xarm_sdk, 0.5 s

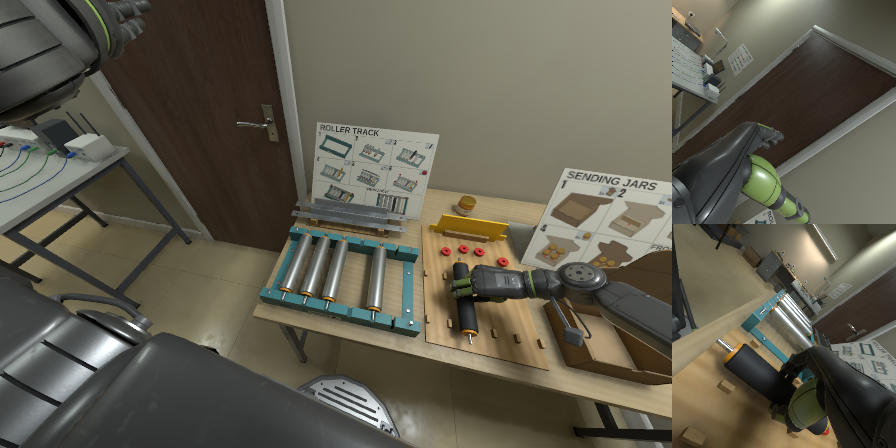R 448 -210 52, 13 24 -96, -13 97 22, 33, tips 16 22 124, 23 71 125, 6 71 125, -10 41 57, -22 41 52. L 382 341 622, 99 -15 3, -14 -99 -2, 96, tips 15 12 123, 21 -106 124, 4 -106 125, -13 -107 122, -28 -104 102. Base. Head 20 48. Camera 96 26 625, 62 23 -75, 34 -94 0
right.set_servo_cartesian([447.9, -210.0, 52.4, 167.1, 8.9, -174.5])
right.set_gripper_position(295)
right.move_thumb(15.6, 22.5, 124.2)
right.move_index(23.1, 70.7, 125.2)
right.move_middle(6.0, 70.9, 125.3)
right.move_ring(-10.0, 40.9, 57.3)
right.move_little(-21.6, 40.7, 52.0)
left.set_servo_cartesian([382.5, 341.1, 621.6, -36.5, -88.0, -151.8])
left.set_gripper_position(850)
left.move_thumb(15.0, 12.1, 123.1)
left.move_index(21.1, -105.8, 124.2)
left.move_middle(4.0, -106.3, 125.3)
left.move_ring(-12.5, -106.9, 121.6)
left.move_little(-28.2, -104.4, 102.2)
base.move(0.0, 0.0, 0.0)
head.move(19.9, 48.5)

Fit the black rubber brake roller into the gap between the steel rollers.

right.set_servo_cartesian([424.0, -206.9, 122.6, 169.7, 8.6, -182.6])
right.set_gripper_position(162)
right.move_thumb(18.4, 51.9, 114.8)
right.move_index(21.7, 56.4, 121.5)
right.move_middle(5.4, 55.3, 119.5)
right.move_ring(-10.0, 41.9, 56.3)
right.move_little(-21.2, 40.9, 51.8)
left.set_servo_cartesian([381.7, 341.3, 621.7, -33.6, -88.0, -154.8])
left.move_thumb(15.0, 11.9, 123.1)
left.move_index(21.1, -105.6, 124.2)
left.move_middle(4.0, -106.2, 125.3)
left.move_ring(-12.6, -106.9, 121.5)
base.move(0.0, 0.2, 0.0)
